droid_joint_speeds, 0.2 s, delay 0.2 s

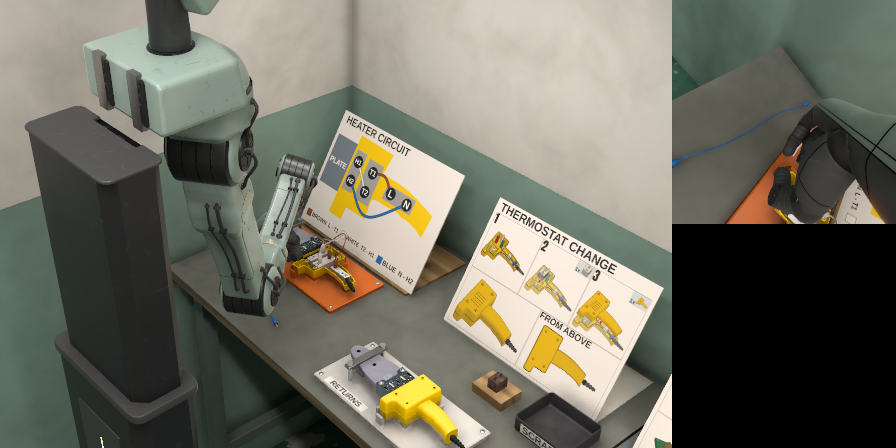R joints -35 15 91 15 -92 -62, 477 326 75, 15 -28 -95, -11 95 -30, 9, tips 22 36 128, 24 76 131, 8 53 89, -14 48 80. Torso joints 739. Camera -674 -1139 1396, 56 62 -55, 74 -67 -1

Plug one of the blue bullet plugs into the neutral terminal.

[0.13, 0.07, -0.30, 0.32, -0.31, -0.42, 0.92, 0.000, 0.000, 0.000, 0.000, 0.000, 0.000, 0.000, 0.000, 0.000, 0.000, 0.000, 0.000, 0.000]
